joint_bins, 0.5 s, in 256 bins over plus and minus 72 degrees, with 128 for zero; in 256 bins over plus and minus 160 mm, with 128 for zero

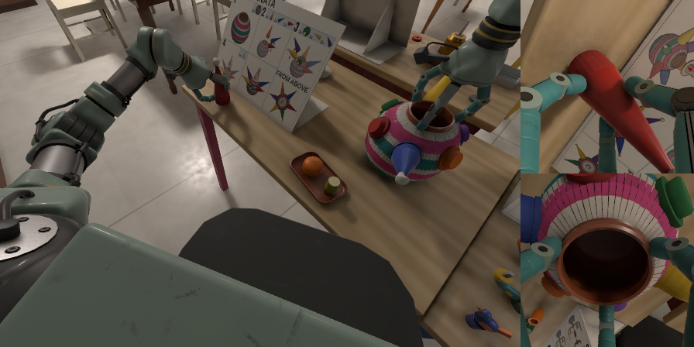R joints 114 27 -116 72 -96 100 -147, 593 -205 176, 0 0 -100, 91 -42 0, 89, tips 0 -55 146, 45 25 147, -45 25 147. L joints 51 51 -36 83 -135 80 30, 652 381 59, 58 -25 -78, 70 64 32, 44, tips 0 28 147, 27 -16 147, -26 -15 147. Torso joints 247. Base. Head 20 56. Camera 93 25 511, 52 19 -83, 34 -94 0

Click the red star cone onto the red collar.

128 128 128 128 128 128 128 134 128 128 128 128 128 128 128 128 128 128 128 128 128 128 128 128 44 128 121 125 120 132 124 138 134 123 128 128 128 128 128 128
